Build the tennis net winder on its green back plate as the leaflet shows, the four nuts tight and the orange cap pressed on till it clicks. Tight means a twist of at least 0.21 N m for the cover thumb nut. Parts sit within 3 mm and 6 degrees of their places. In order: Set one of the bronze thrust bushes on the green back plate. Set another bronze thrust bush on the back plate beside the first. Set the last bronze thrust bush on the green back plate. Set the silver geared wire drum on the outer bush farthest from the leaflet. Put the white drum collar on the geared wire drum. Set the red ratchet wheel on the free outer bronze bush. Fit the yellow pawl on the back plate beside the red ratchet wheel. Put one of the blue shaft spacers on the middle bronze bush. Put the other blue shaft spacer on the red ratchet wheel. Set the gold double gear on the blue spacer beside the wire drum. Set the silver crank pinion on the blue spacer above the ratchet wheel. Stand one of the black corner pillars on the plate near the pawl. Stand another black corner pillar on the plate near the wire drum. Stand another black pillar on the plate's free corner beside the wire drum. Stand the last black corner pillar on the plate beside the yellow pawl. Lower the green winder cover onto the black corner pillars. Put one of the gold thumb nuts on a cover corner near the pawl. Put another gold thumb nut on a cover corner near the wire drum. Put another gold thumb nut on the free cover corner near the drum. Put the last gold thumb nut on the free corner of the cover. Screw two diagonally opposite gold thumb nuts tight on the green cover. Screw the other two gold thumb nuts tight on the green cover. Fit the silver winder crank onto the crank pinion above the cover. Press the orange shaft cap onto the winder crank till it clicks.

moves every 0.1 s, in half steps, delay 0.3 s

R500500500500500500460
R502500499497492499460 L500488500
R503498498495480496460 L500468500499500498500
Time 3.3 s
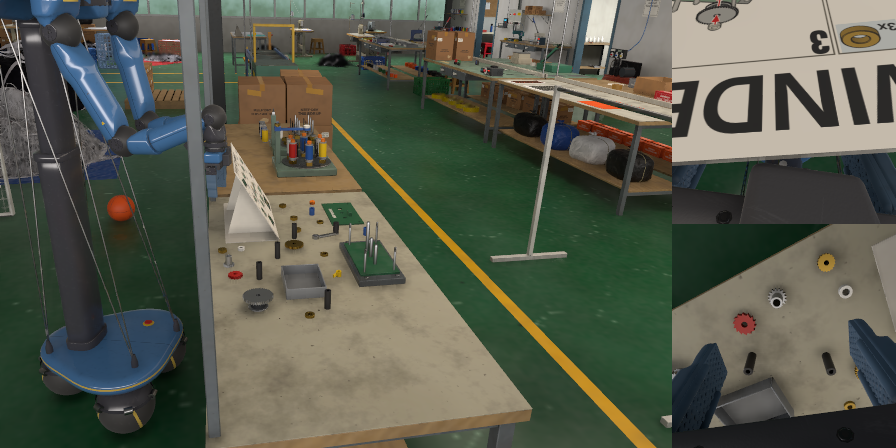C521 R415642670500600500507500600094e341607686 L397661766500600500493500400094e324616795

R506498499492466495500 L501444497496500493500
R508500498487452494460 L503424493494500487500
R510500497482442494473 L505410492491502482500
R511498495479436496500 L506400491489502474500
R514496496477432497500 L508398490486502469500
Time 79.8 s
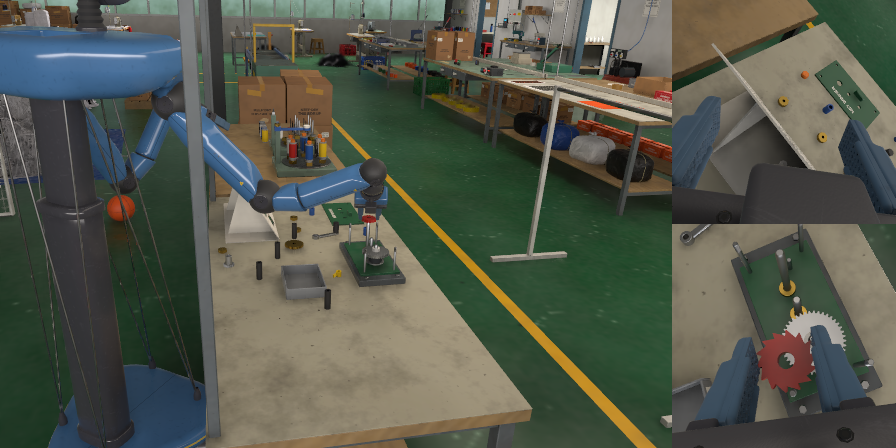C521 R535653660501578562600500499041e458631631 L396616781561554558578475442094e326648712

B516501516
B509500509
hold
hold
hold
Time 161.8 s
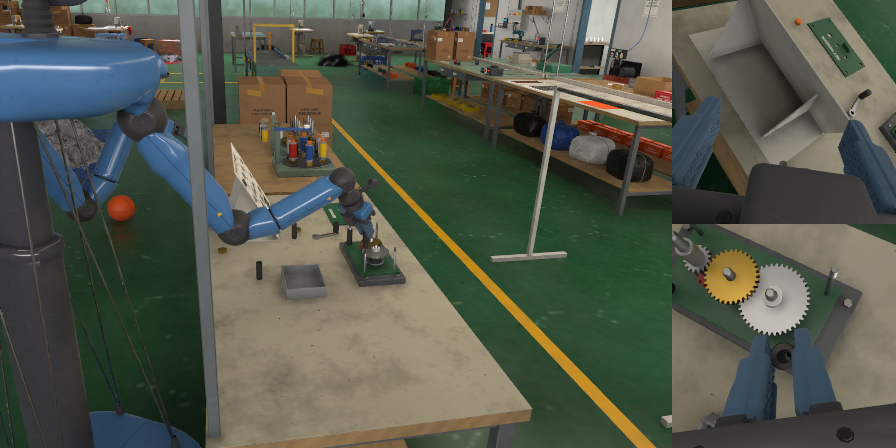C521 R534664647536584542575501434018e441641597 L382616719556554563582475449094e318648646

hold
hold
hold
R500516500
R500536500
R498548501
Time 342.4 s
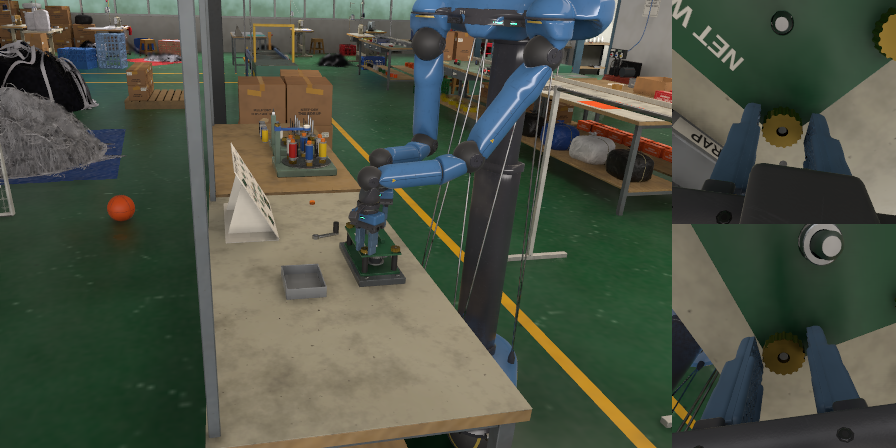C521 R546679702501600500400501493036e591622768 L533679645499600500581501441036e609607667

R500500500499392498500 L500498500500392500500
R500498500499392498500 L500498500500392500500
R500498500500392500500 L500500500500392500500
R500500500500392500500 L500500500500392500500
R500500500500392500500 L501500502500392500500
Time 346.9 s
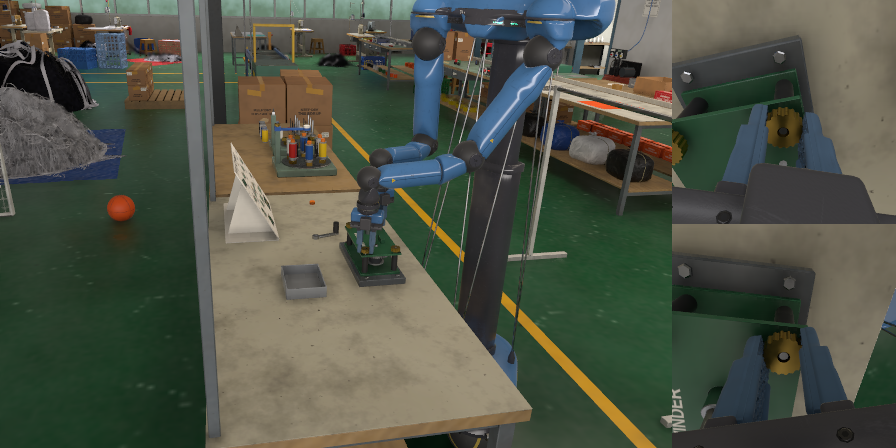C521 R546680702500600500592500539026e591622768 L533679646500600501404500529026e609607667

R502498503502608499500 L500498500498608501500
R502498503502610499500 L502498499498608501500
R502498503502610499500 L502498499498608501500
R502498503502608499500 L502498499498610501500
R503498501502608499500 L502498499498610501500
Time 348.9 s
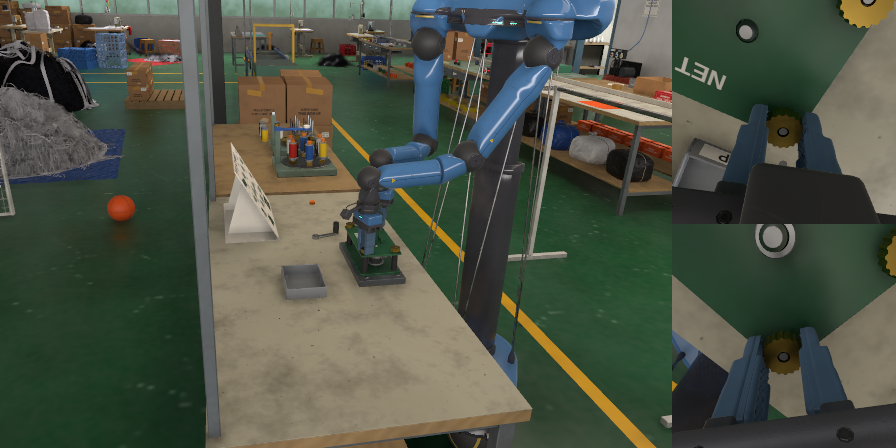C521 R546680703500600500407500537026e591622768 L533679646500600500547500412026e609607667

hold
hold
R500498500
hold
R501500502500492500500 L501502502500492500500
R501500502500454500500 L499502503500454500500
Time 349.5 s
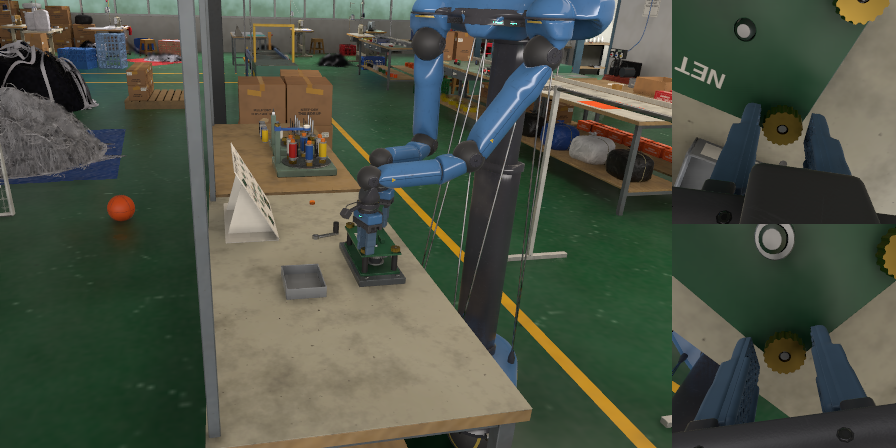C521 R546679702500600500407500537036e591622768 L533678645499600500547500412036e609607667

R500500500500412500500 L498500501500414500500
R500500500500396500500 L500498500500396500500
R500500500500392500500 L502500499500392500500
R501500502500392500500 L502500499500392500500
R500498500500392500500 L500498500500390500500
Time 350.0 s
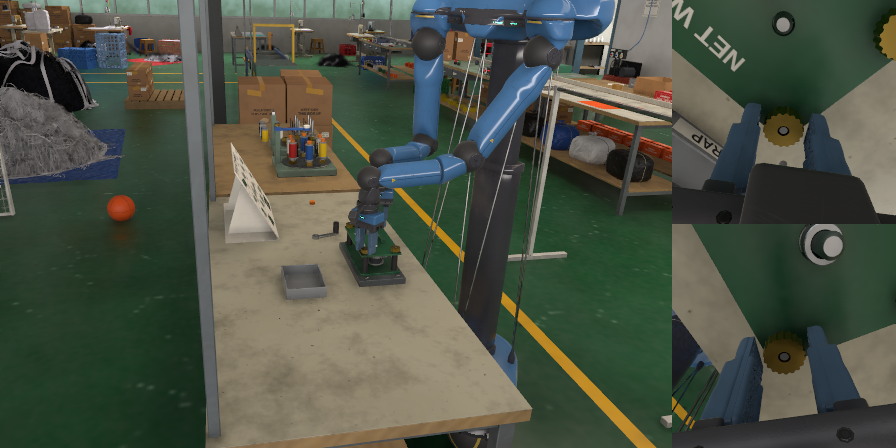C521 R546679702500600500400500493036e591622768 L533678646499600500581500441036e609607667

R500498500500392500500 L500498500500390500500
R500500500499392498500 L500500500501392502500
R501500502499390498500 L501500502501392502500
R500500500500390500500 L501500502502392499500
R500500500500392500500 L500498500502392499500
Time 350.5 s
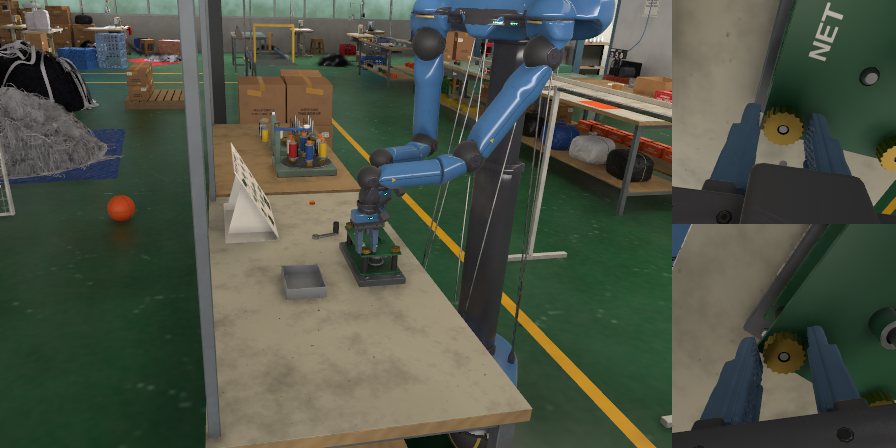C521 R546679702500600500456500410036e591622768 L533678645499600500592501540036e609607667

R500500500500392500500 L500498500500392500500
R500498500500392500500 L500500500500392500500
R500498500500392500500 L500500500500390500500
R500500500500392500500 L500500500500392500500
R500500500500390500500 L500500500501392502500
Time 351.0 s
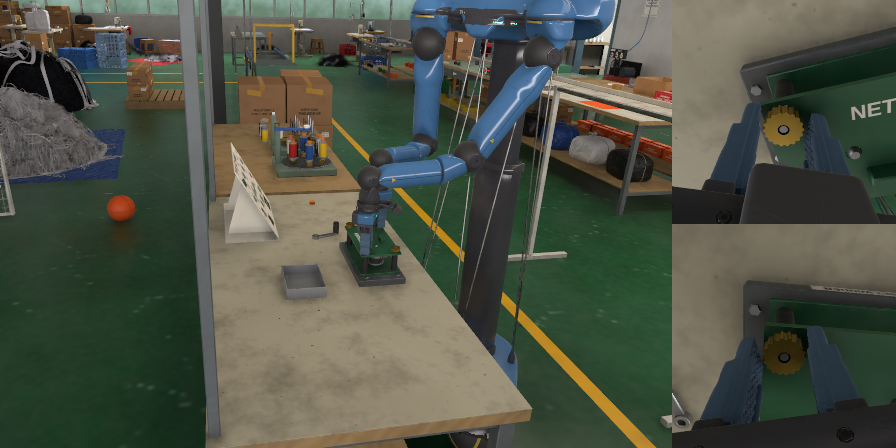C521 R546679703501600500555500417036e591622768 L533678646499600500512500599036e609607667

R500500500500392500500 L500498500501392502500
R501498502499392498500 L500498500502392499500
R503498501499392498500 L500500500502392499500
R500500500498392501500 L500500500500390500500
R500500500498392501500 L501500502500390500500
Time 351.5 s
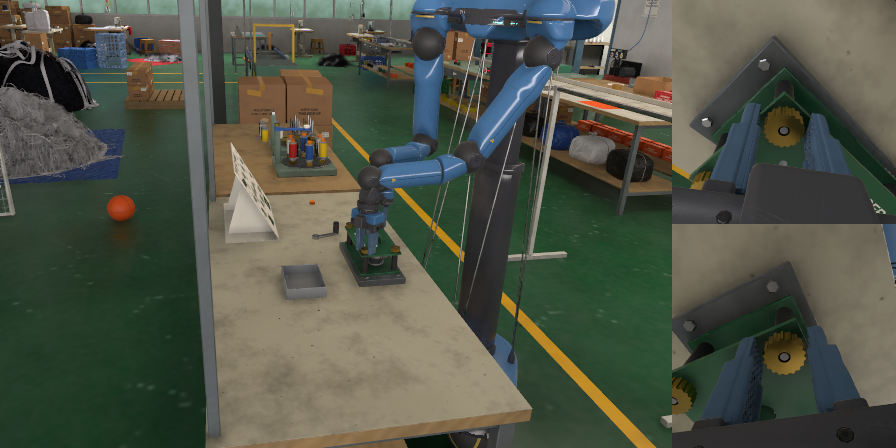C521 R545679702500600500600500506036e591622768 L533678645499600500420500560036e609607667

R500500500500392500500 L501498502501392502500
R500500500500392500500 L502500499501392502500
R500500500500390500500 L502500499500392500500
R500498500500392500500 L500498500500392500500
R500498500500392500500 L498498501500392500500
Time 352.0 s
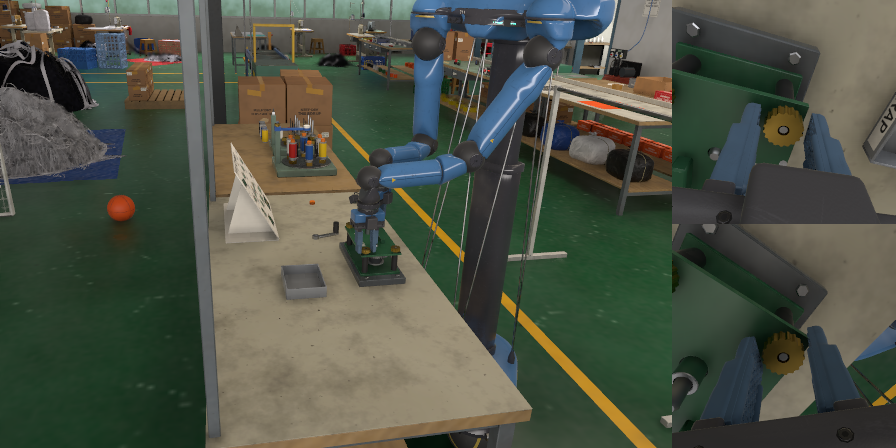C521 R546679703501600500545500589036e591622768 L533678646499600500408499461036e609607667

R500500500498392501500 L500500500500392500500
R500500500498400501500 L500500500500400500500
R501500502500438500500 L501500502500438500500
R500500500500478500500
hold
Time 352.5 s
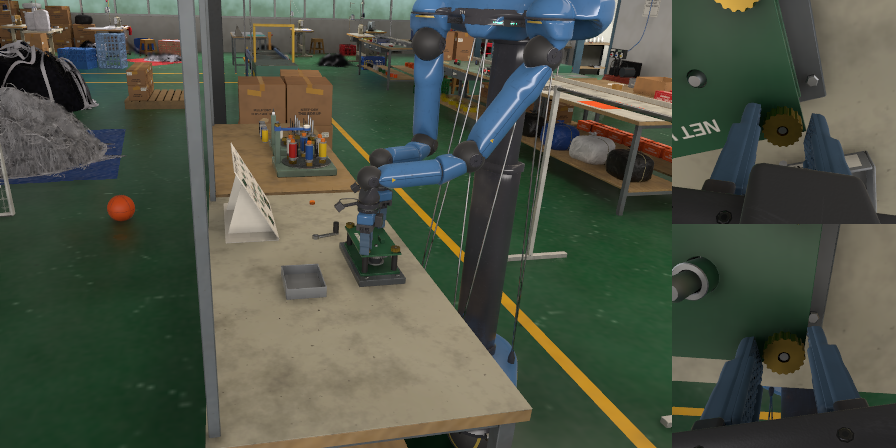C521 R545679703500600500447500585036e591622768 L533678645499600500486500401036e609607667

R500498500500500500464 L500500500500500500464
hold
hold
hold
L500498500
hold
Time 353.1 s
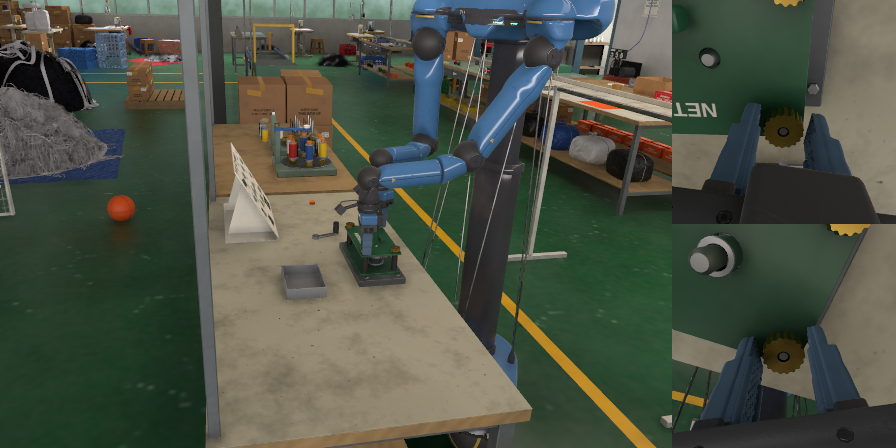C521 R545679703500600500432500573036e591622768 L533679646500600500505500400032e609607667

R500500500500508500500 L500498500500508500500
R500500500500548500500 L500498500500546500500
R500500500500588500500 L500498500500588500500
R500500500500604500500 L500498500500604500500
R500500500500608500500 L500498500500608500500
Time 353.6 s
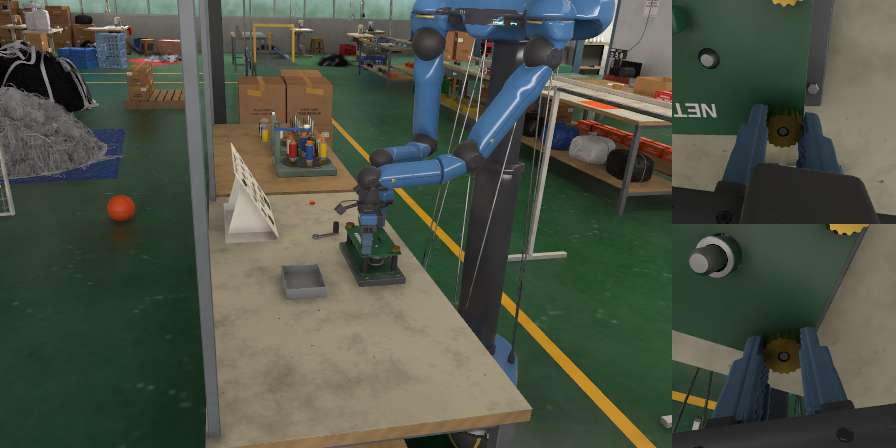C521 R546679703500600500433500575026e591622768 L533679646500600500502500400027e609607667

R500500500500608500500 L500498500500608500500
R500500500500608500500 L500498500500608500500
R501500502500610500500 L500498500500610500500
R501500502500610500500 L500498500500610500500
R501500502502608499500 L500498500498608501500
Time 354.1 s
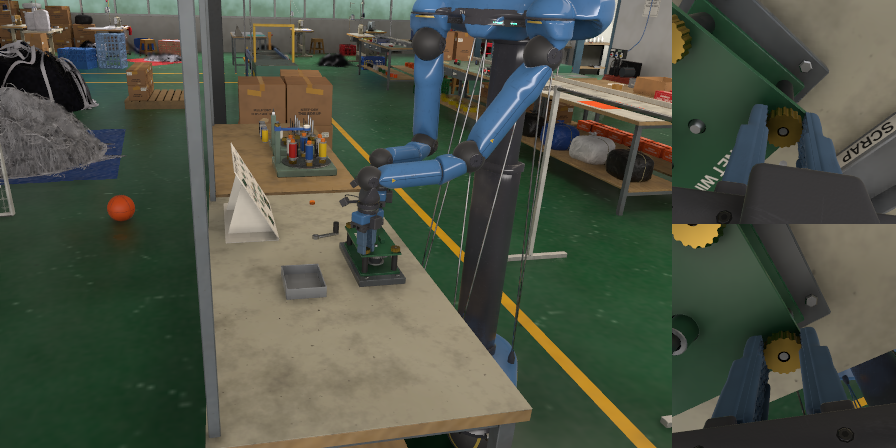C521 R546679702500600500522500598026e591622768 L533679646499600500420500440027e609607667

R501500502502608499500 L500498500498608501500
R501500502500608500500 L501498502500608500500
R501500502502608499500 L501498502500608500500
R501500502502610499500 L503498501498610501500
R501498502500608500500 L502498499498608501500
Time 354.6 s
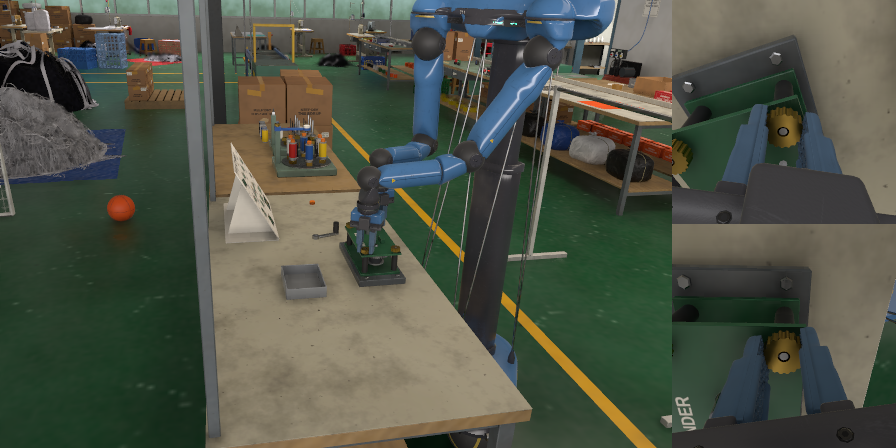C521 R545679702500600500595500530026e591622768 L533679645499600500408499539027e609607667

R501498502500608500500 L502498499500608500500
R501498502500610500500 L502498499499610498500
R501498502500610500500 L502498499497610499500
R501498502500608500500 L502498499498608501500
R501498502502608499500 L502498499498608501500
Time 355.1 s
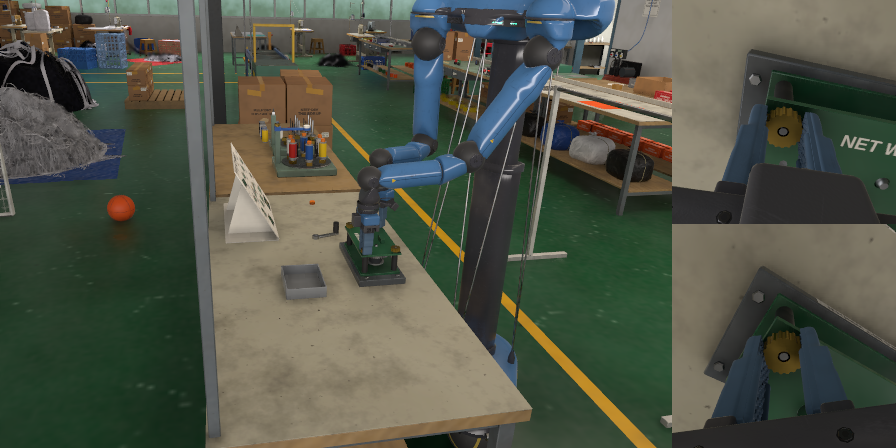C521 R545679702500600500574500433026e591622768 L533679646499600500487499599027e609607667

R501498502502608499500 L502496499497608499500
R501498502500608500500 L502496499497608499500
R501498502500608500500 L502496499498608501500
R501498502500610500500 L502496499498608501500
R503498501503610501500 L502496499498610501500
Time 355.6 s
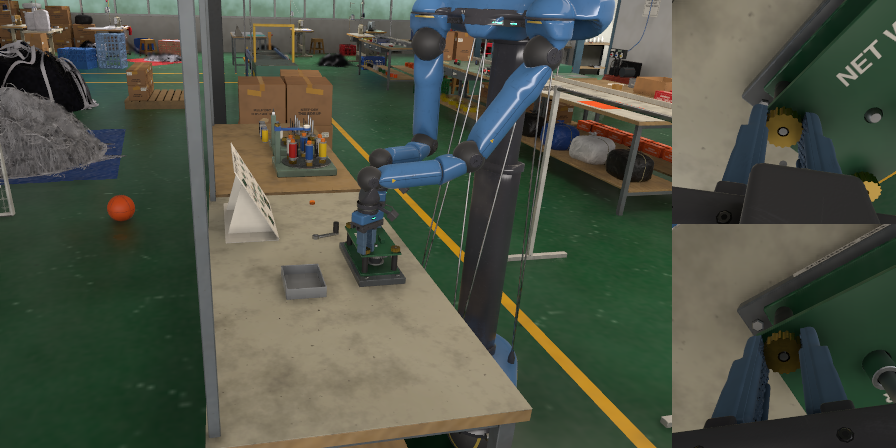C521 R545680702501600500479500402026e591622768 L533679646499600500579500561027e609607667

R503498501503610501500 L500496500498610501500
R500498500500604500500 L501498502500604500500
R501498502500564500500 L502498503500564500500
R500498500500524500500 L503498501500524500500
hold
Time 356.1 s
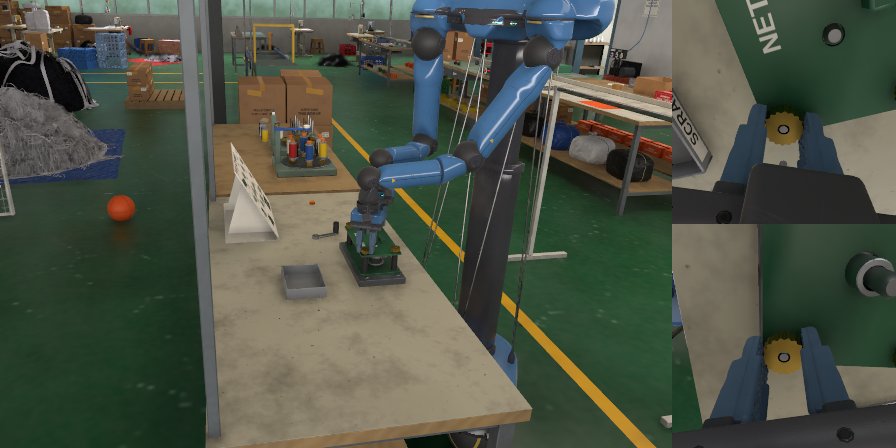C521 R545679702500600500405500468028e591622768 L533679645500600500593500464028e609607667

L503498501500502500500
hold
hold
R502498499500522500500 L503498501500520500500
R502498499500538500500 L503498501500538500500
R501500502500526500500 L502498499500528500500
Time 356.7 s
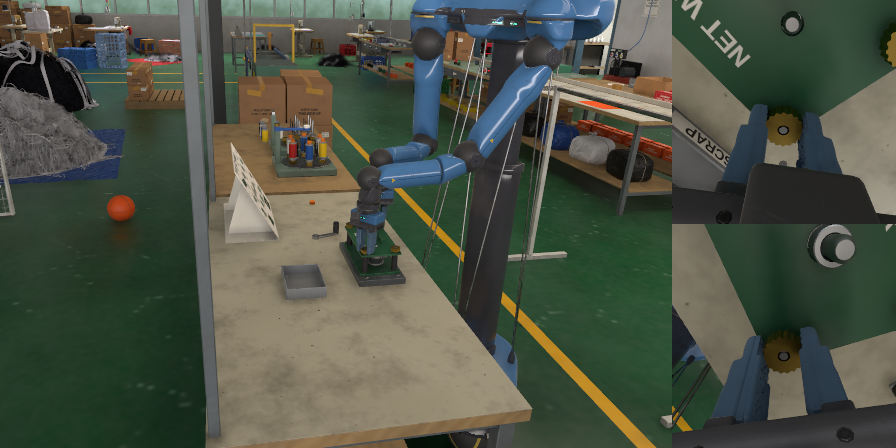C521 R545679703500600500400500495027e591622768 L533679646499600500579500439027e609607667

R501500502500510500500
hold
hold
R501500502500500500515 L502498499500502500514
R501500502500500500509 L502498499500502500509
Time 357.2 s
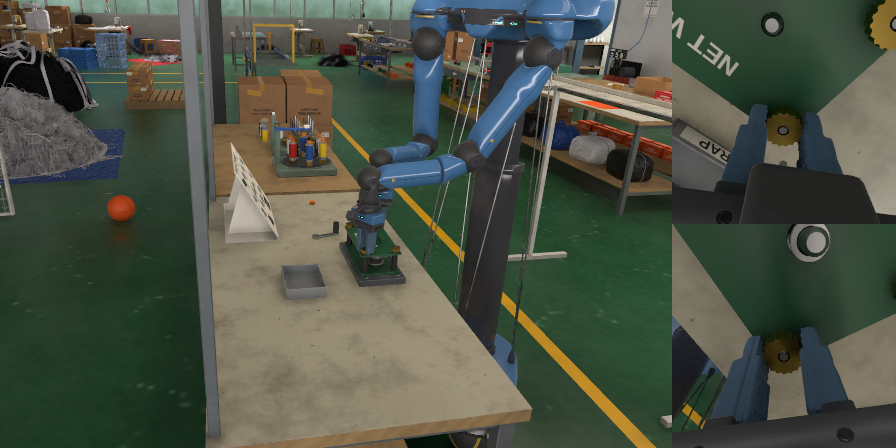C521 R545679702500600500401500513027e591622768 L533679646499600500567501426027e609607667

hold
hold
hold
hold
hold
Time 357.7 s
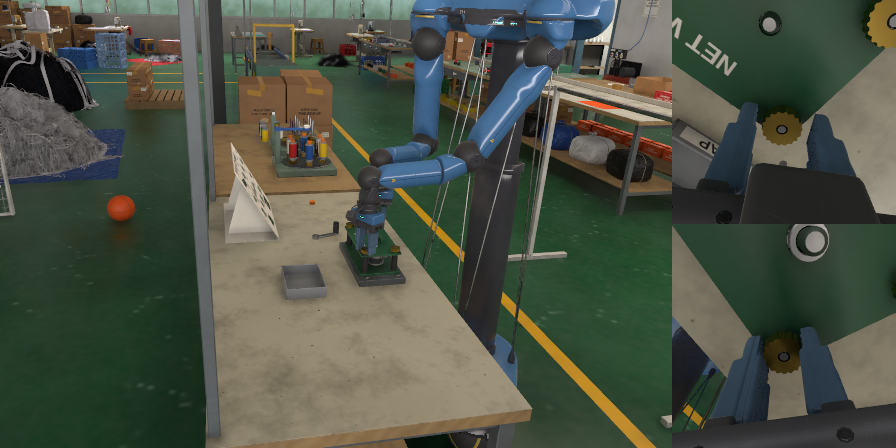C521 R545679702500600500401500513027e591622768 L533678645499600500567501426036e609607667

hold
hold
hold
R499496498 L500496500
R499480498 L500480500
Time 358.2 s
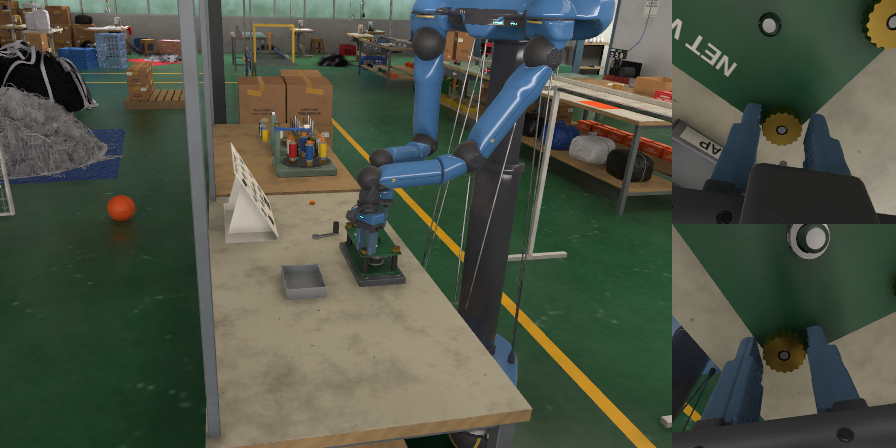C521 R546680703500600500401500513036e591622768 L533678645499600500567501425036e609607667

R498464501500496500500 L501462502
R483462510500476500500 L499444503
R466470521500454500500 L500436500
R454488528500438500500 L500444500
R449504531500430500500 L500460500
R447514532500428500500 L500480500
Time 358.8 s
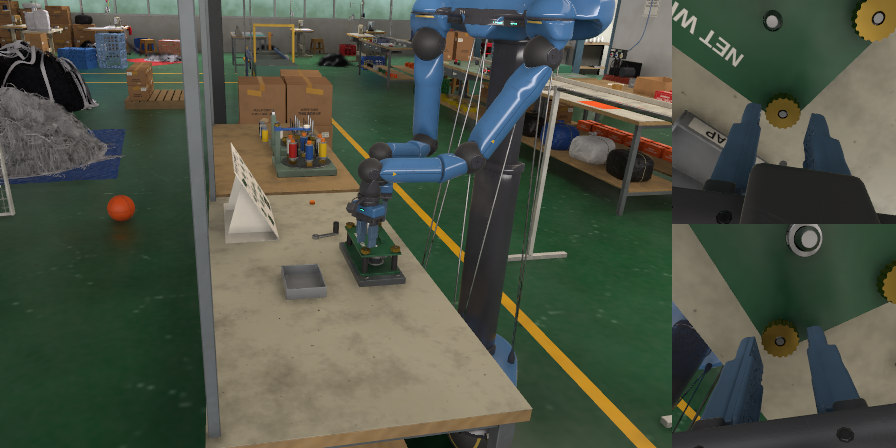C521 R544673703500600500400500505036e591622768 L533671646499600500567501425036e610608667

R446518531501426502500 L500494500
R446522531501426502500
R447524532501426502500
R447524532501426502500
R446522531501426502500
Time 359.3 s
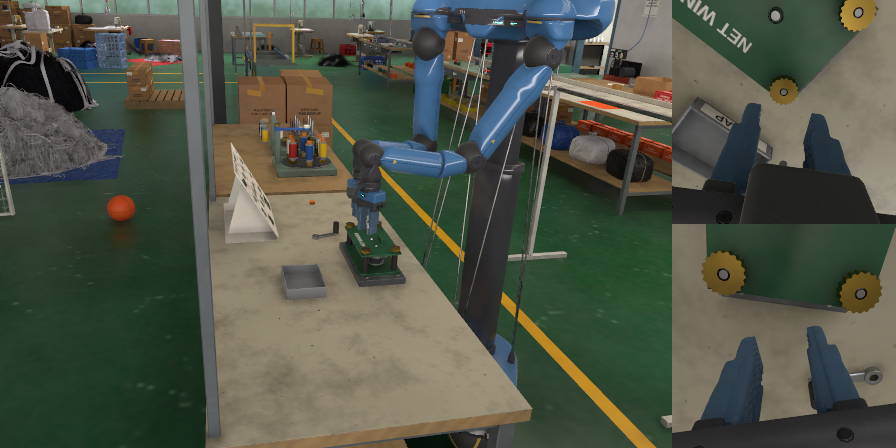C521 R530674712501600500418500443036e590622764 L533661646499600500567501425036e610608667

R446522531500426500500
R446524531500426500500
R447526532501426502500
R449528531501426502500
R452530529501434502500
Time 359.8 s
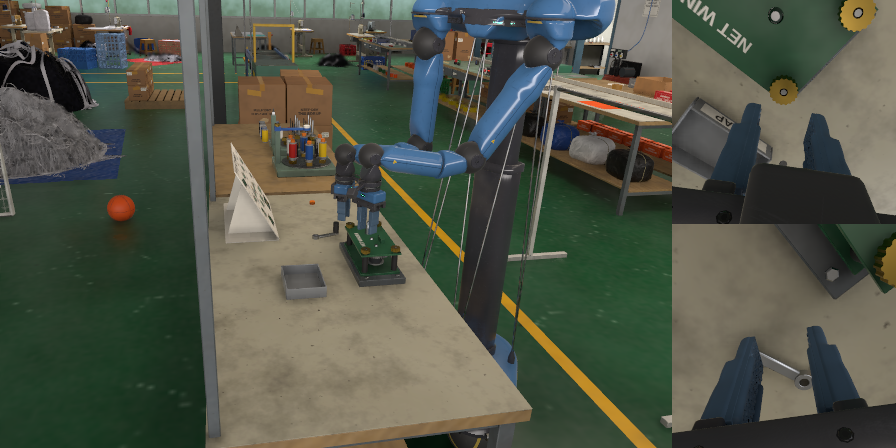C521 R515681721501600500474500403036e584623760 L533661646499600500567501425036e610608667

R459530525500444500500
R471528518500458500500
R483526510501474502500
R493516504
hold
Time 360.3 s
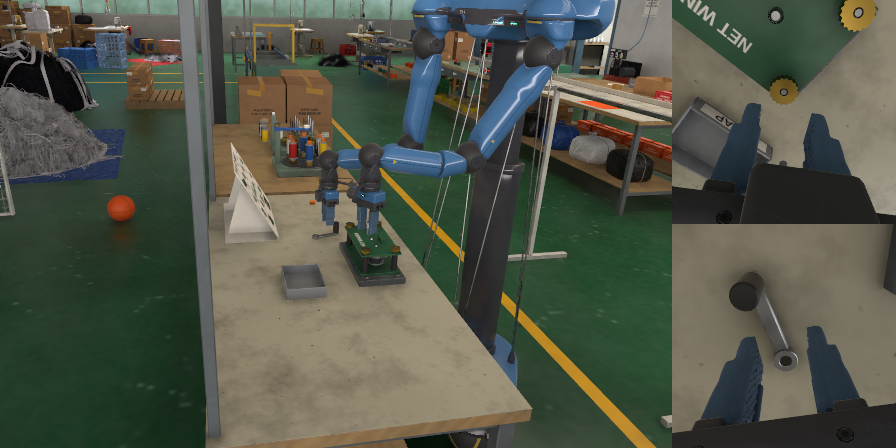C521 R501690729501600500538500407036e575622757 L533661646499600500567501425036e610608667

R502498499500500500500
hold
hold
hold
L500502500
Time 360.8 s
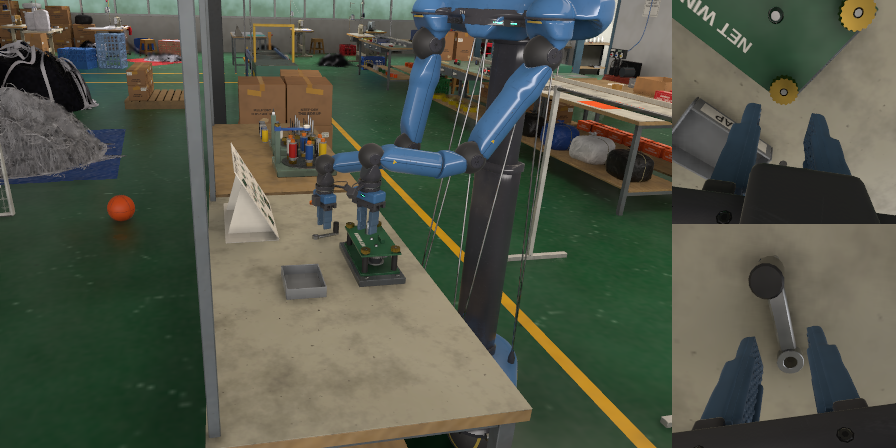C521 R499693730500600500548500413036e573622756 L533661646499600500567501425036e610608667

L500502500
hold
L500500500
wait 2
R498512501498500501496
R498526501
R498534501
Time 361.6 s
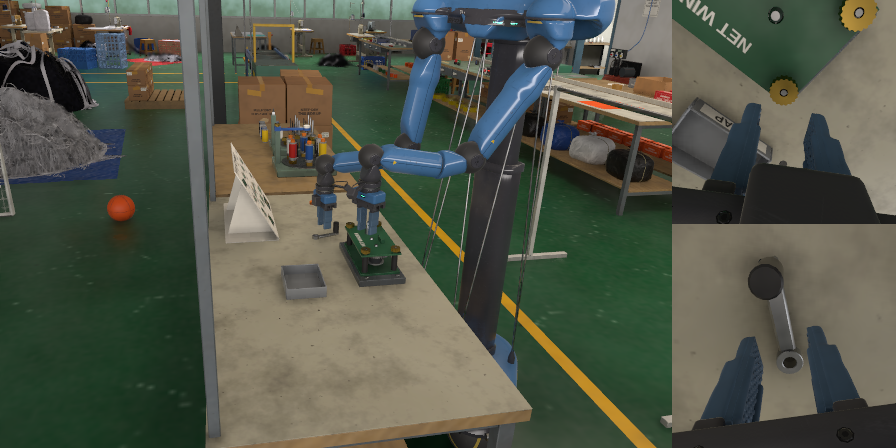C521 R499693730500600500548500412036e573622756 L533662646499600500567501425036e610607667

R498536501
R498530501
R500522500
hold
hold
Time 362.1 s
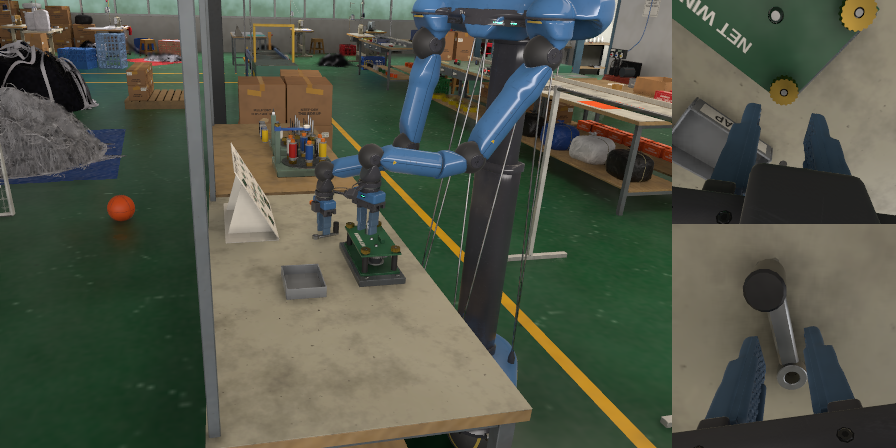C521 R499700731500600500548500412032e572621756 L533662646499600500567501425036e610607667

R500498500501498502468
hold
R500500500500500500500
hold
hold
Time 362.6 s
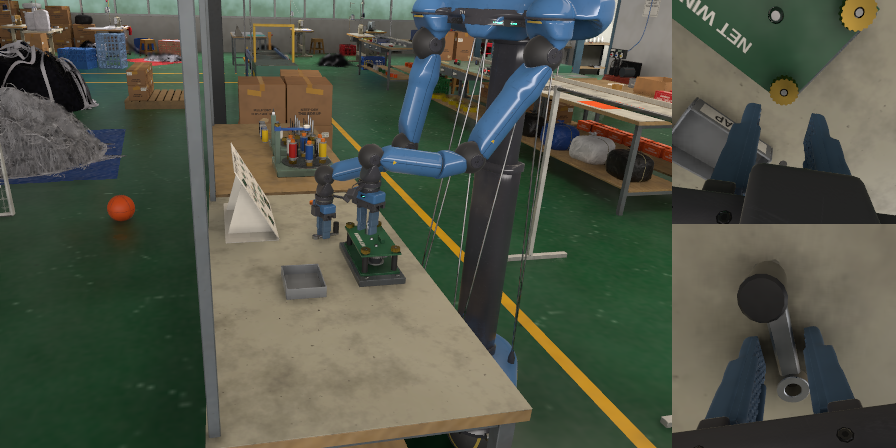C521 R499703731500600500549500413032e571621756 L533662646499600500567501425036e610607667

hold
hold
hold
R502480499500498500500
R507460496500494500500
R518448484500484500500
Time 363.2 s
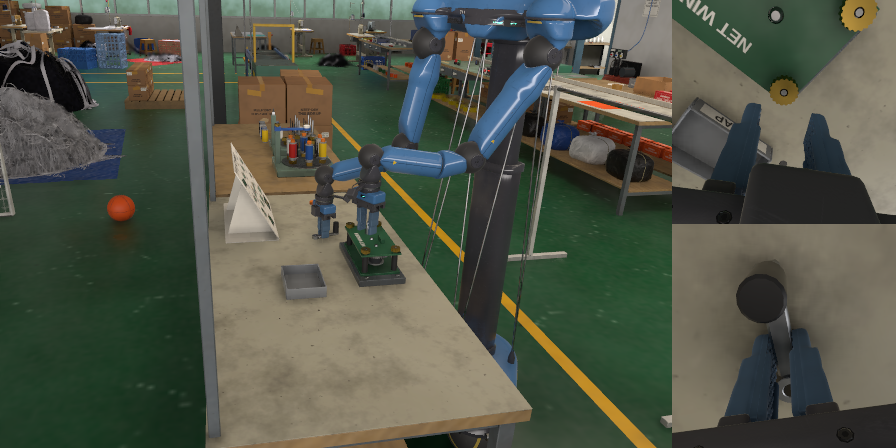C521 R499703731500600500549500413015e571621756 L533662646499600500567501425036e610607667

R528444473500474500500
R534446468500468500500
R538450465499464498500
R538454463499462498500
R536456464500464500500
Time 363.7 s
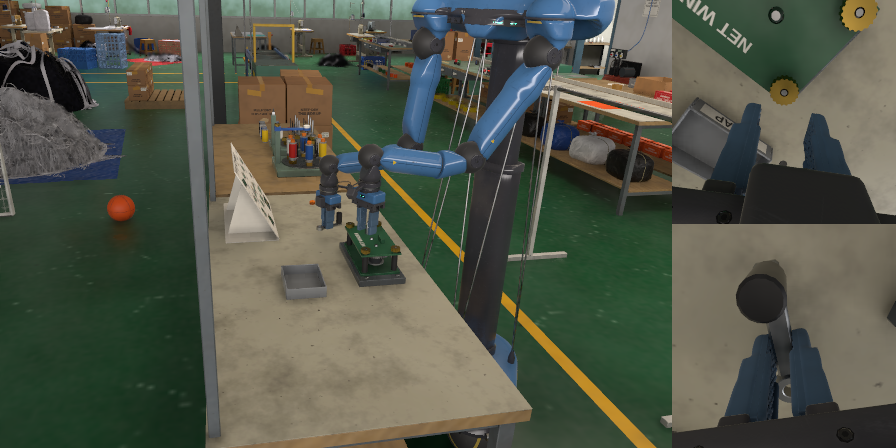C521 R503691726499600500561501421015e576622757 L533662646499600500567501425036e610607667

R536458464502464499500
R536460464501464497500
R536458464499464498500
R539458464500464500500
R539460464500462500500
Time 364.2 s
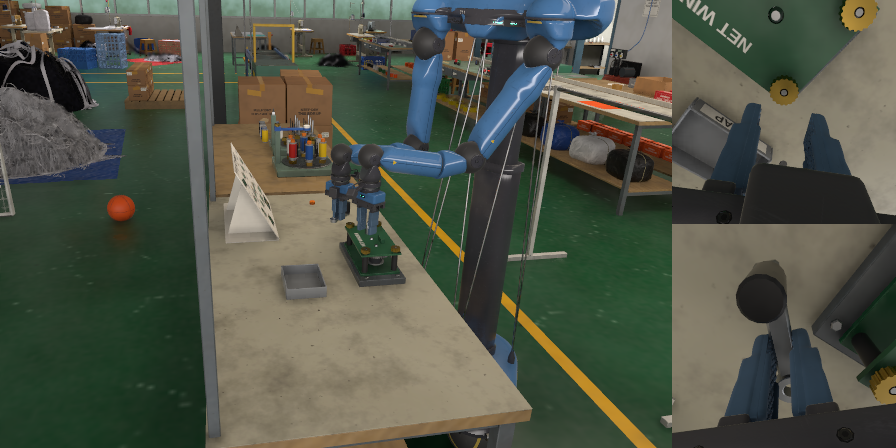C521 R513679716499600500585501447015e581623758 L533662646499600500567501425036e610607667

R536460464499462498500
R536460464499464498500
R538462463500464500500
R538468463500464500500
R536476464499464498500
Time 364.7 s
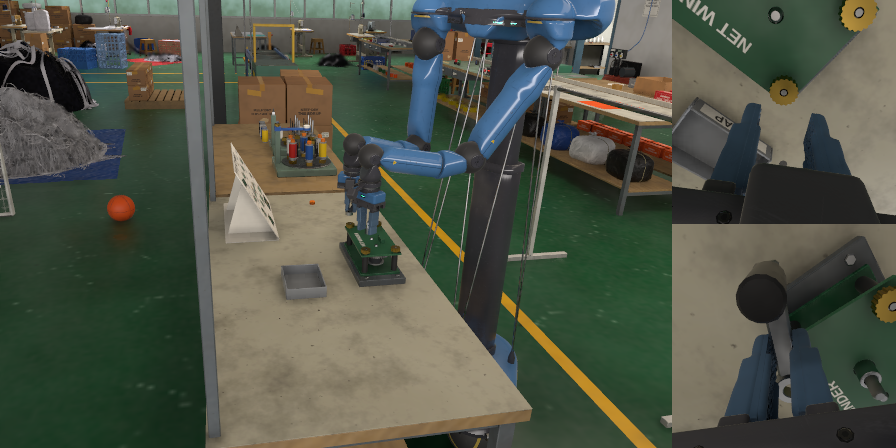C521 R523667706499600499598500481015e583623758 L533662646499600500567501425036e610607667

R534494468499466498500
R528510473500472500500
R517522482500482500500
R508528490500492500500
R503520498
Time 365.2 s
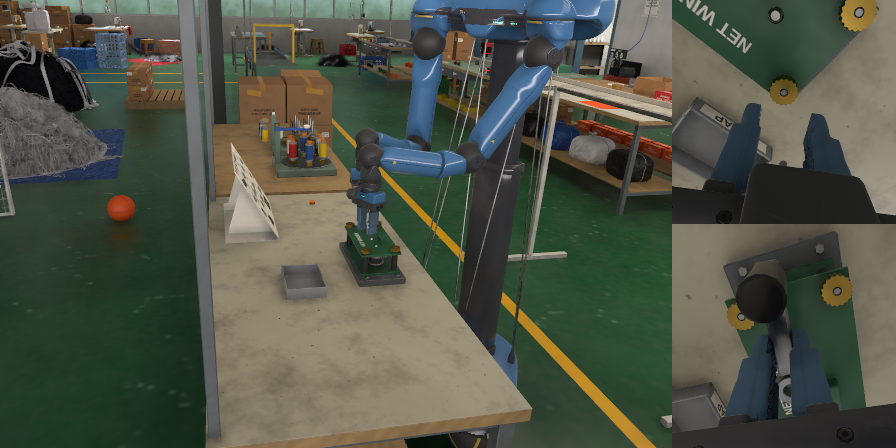C521 R533662696500600499599500514015e582622757 L533662646499600500567501425036e610607667

hold
hold
hold
R500508500
R499516498500498500500
R500516500
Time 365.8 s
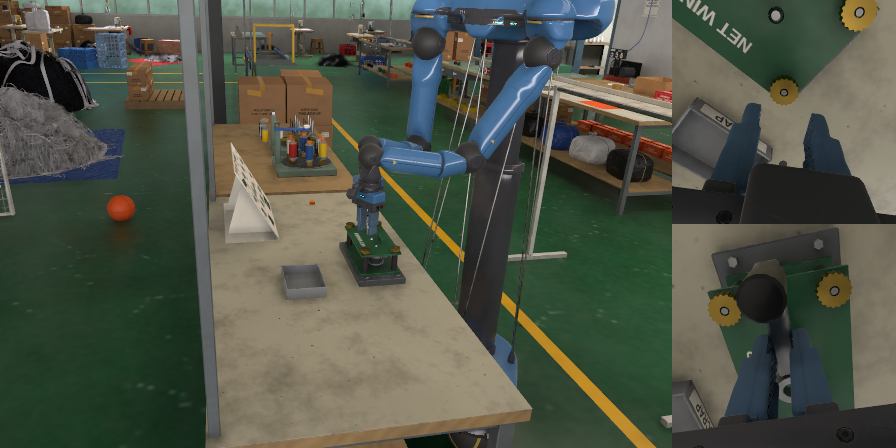C521 R535667694500600499598500520015e583623757 L533662646499600500567501425036e610607667

R500514500
R500516500
R500520500
R501518502
R500514500
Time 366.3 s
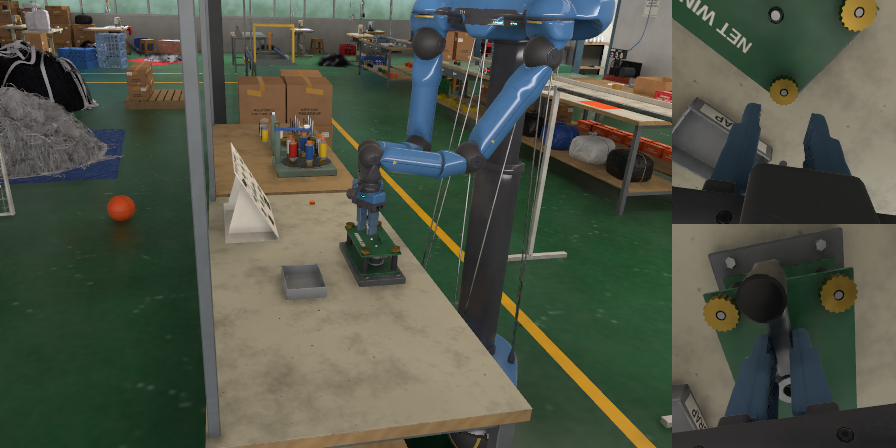C521 R535670694500600499598500521015e583623757 L533662646499600500567501425036e610607667

hold
hold
hold
R500500500500500500515
R500500500500500500506
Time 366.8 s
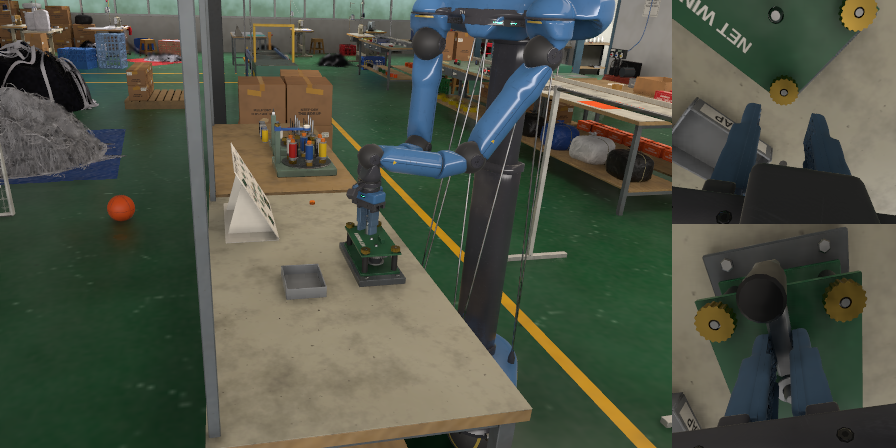C521 R535675694500600499598500521015e583623758 L533662646499600500567501425036e610607667

hold
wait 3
R501496502
R501480502
R494464501501502502525
R463462501503504505500
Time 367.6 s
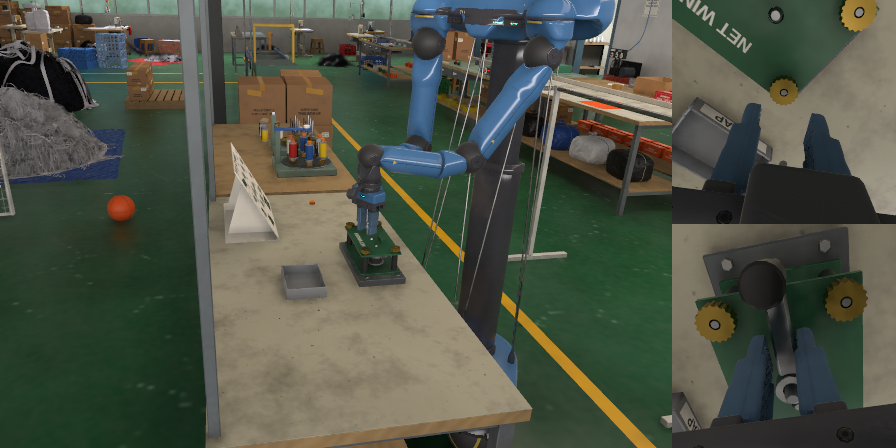C521 R535675694500600499598500521021e583623758 L533662646499600500567501425036e610607667

R428470504503504510500
R404484516506504510500
R399496531509506511500
R405508548511504510500
R415518564512502509500
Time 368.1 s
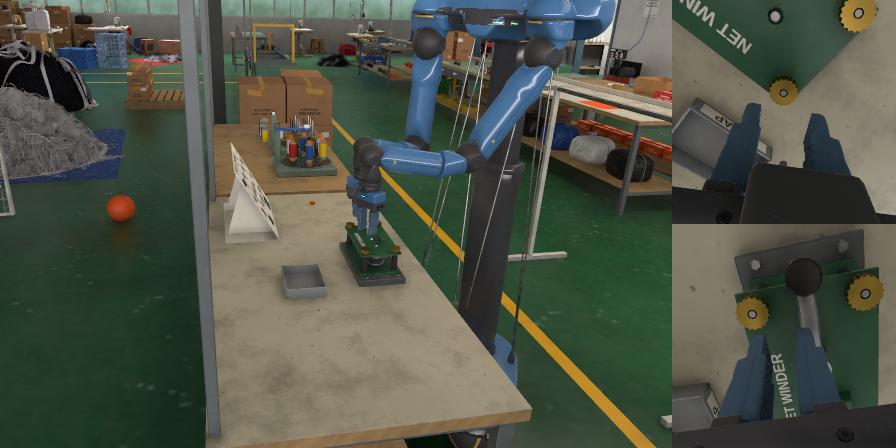C521 R527667695496600501598504519021e580622754 L533662646499600500567501425036e610607667

R426528575513500506500
R438534582512498504500
R449538590514498503500
R457542594514498501500
R465542596513498499500
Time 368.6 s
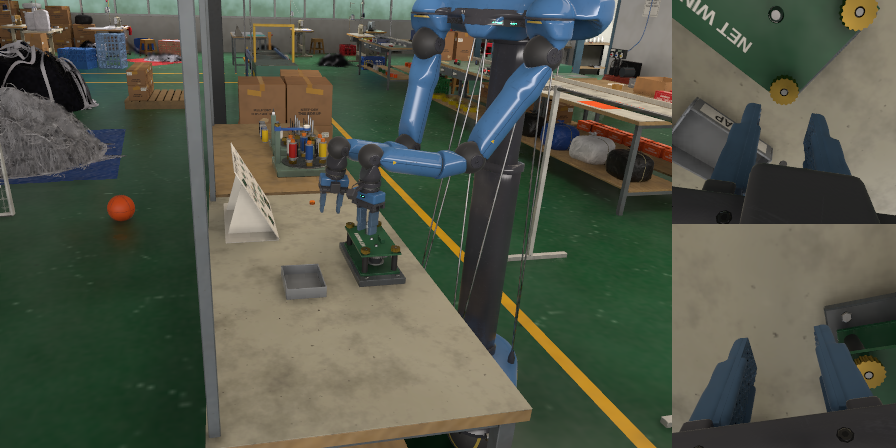C521 R502670709489599511598509517046e572621750 L533662646499600500567501425036e610608667

R473542598513498499500
R480542601513496499500
R485540603513496499500
R491538604512496497500
R492536603512496497500
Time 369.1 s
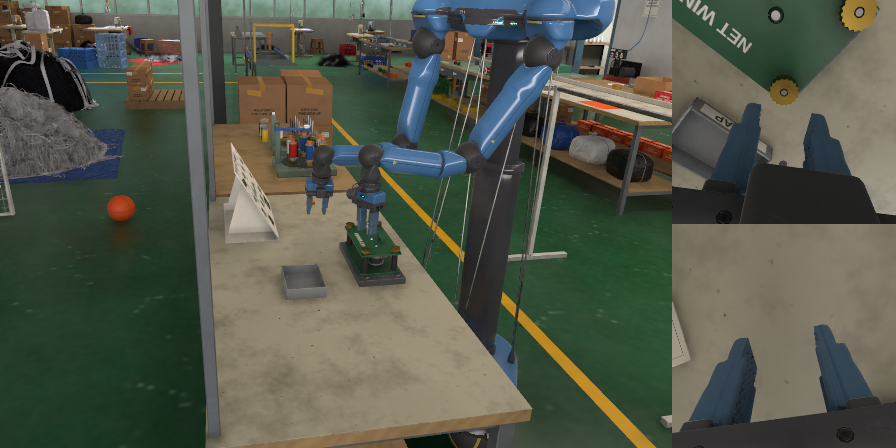C521 R491682735489597523598506520046e570621754 L533662646499600500567501425036e610608667

R495532604512496497500
R499530606512498497500
R498524609513498499500
R498516609512498500500
R497510610513500502500
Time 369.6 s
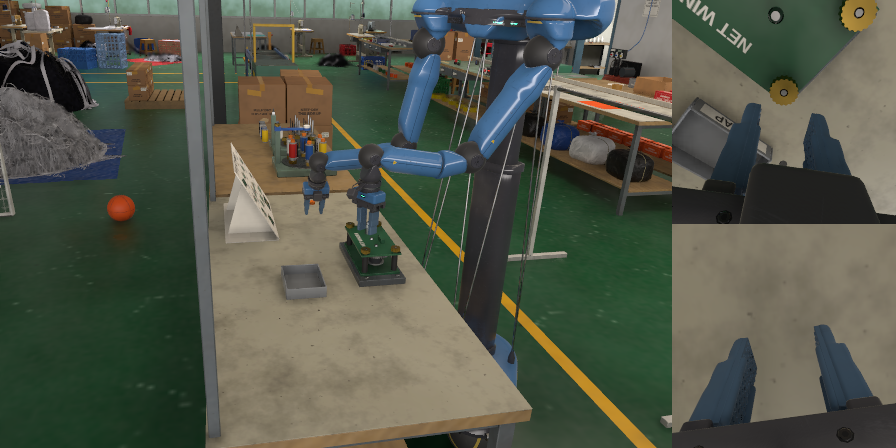C521 R488692764491594533597501524046e570621758 L533662646499600500567501425036e610607667

R495504611513500502500
R492494610514502503500
R490488607515502505500
R489484598513502506500
R488480584511504507500
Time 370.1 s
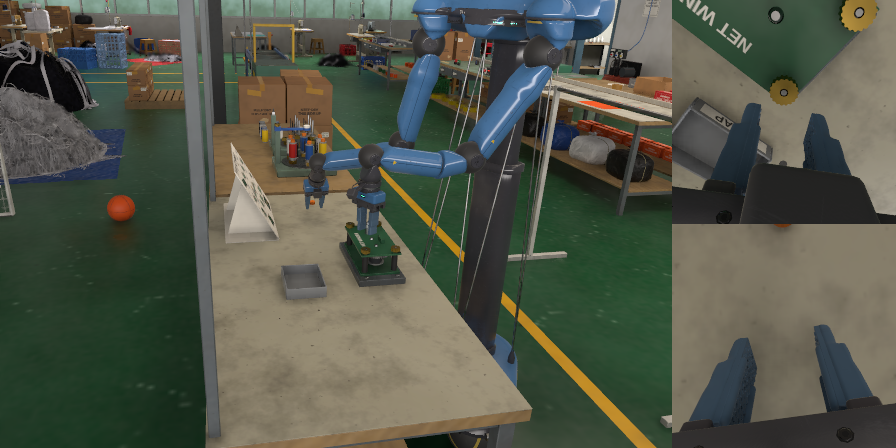C521 R487696794492590543597498524046e568621762 L533662646499600500567501425036e610607667

R491482562509504504500
R494486541507502503500
R496492521
hold
hold
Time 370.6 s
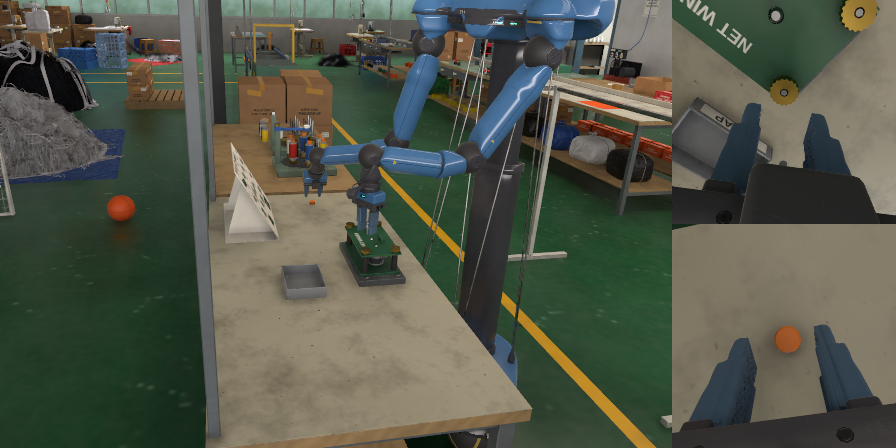C521 R484692819489585552598499521046e564620767 L533662646499600500567501425036e610607667

hold
R500512500500500500494
R500524500
R501534502
R501538502503500501500
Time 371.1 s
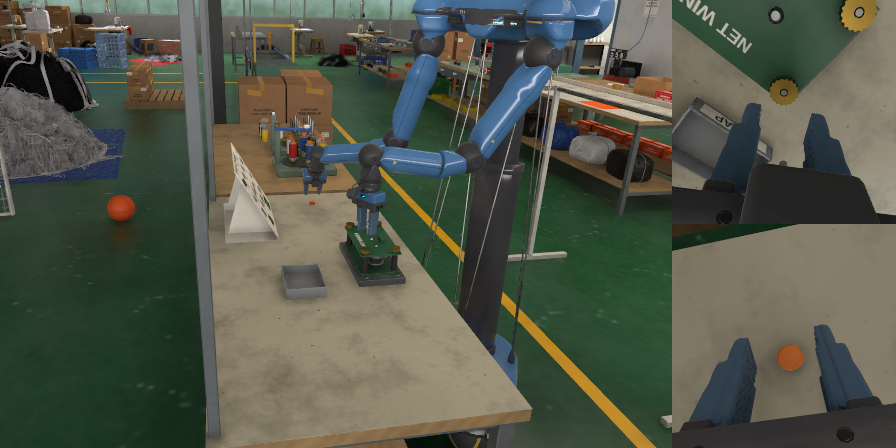C521 R484691821489584553598500521046e564620767 L533662646499600500567501425036e610607667

R500530500
R499520498
R502510499
hold
hold
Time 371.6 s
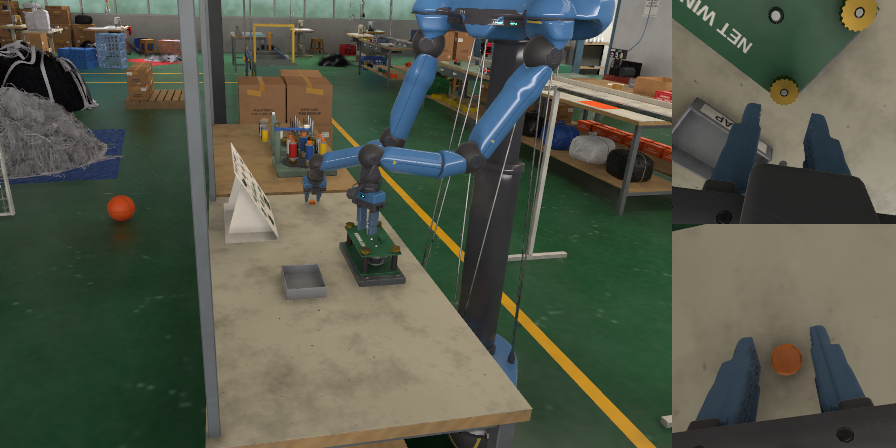C521 R484700822489583554598500521040e561619768 L533662646499600500567501425036e610607667

R500500500500500500460
hold
hold
hold
hold
hold
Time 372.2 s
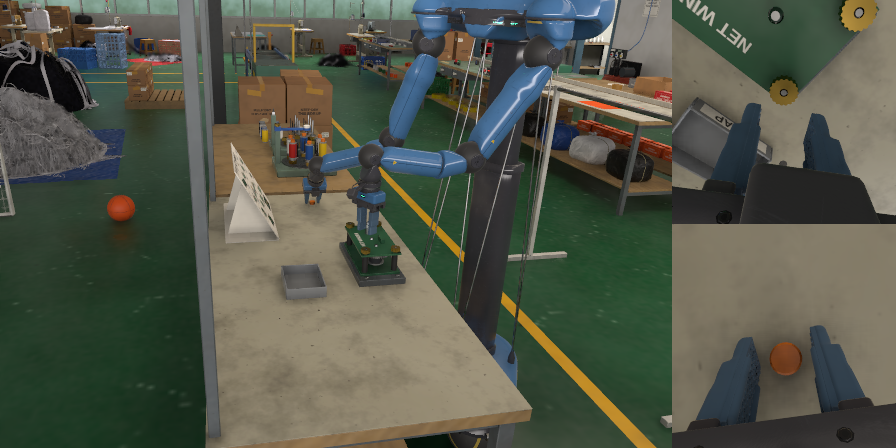C521 R484701821489583554598500521040e560619768 L533662646499600500567501425036e610607667

hold
hold
R501480497
R499462491497498499500
R501452467495490496500
R503450440493480492500
